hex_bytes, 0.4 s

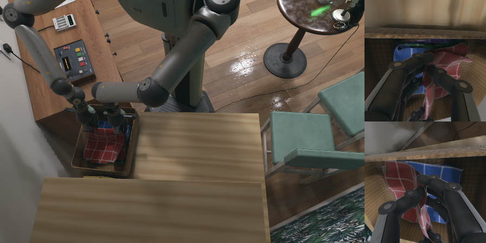R -481 1157 445, -3 97 -23, 12 23 96, 1, tips 0 -9 143, 23 -4 145, 0 9 147, -23 3 145. L -332 1157 429, -3 97 -23, -13 -23 -97, 0, tips 0 11 144, 23 5 144, 0 -7 148, -23 1 145. Base. Camera 2008, -2 93 38, 100 3 0

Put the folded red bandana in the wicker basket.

80390089C800800800FFF8008008008008008008008008008008008007FE7018A0800800800FFF800800800800800800800800800800800800800800800
